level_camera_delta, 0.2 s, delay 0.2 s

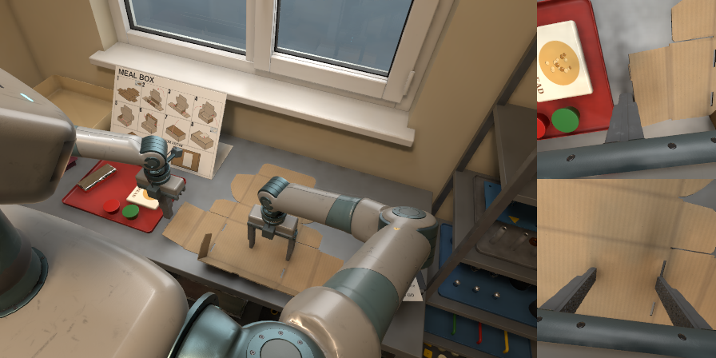R 55 953 592, 0 100 1, 94 0 -35, 105. L -263 926 693, 0 100 0, 94 0 -35, 0. Base. Camera 968, 4 73 68, 100 -5 0

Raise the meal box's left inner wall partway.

R499511497499499500501 L527501490483499457500 B500500501
